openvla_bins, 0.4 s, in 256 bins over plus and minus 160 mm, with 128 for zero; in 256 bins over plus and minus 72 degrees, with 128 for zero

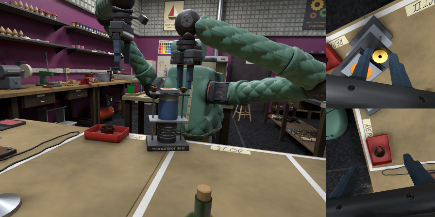R -147 -176 703, -4 98 19, -17 19 -97, 80. L 75 -83 698, -4 98 20, 63 18 -76, 33. Base. Camera 280, 4 -98 -19

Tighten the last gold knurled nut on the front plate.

128 128 128 128 128 128 186 128 128 128 132 44 111 78 128 128 128
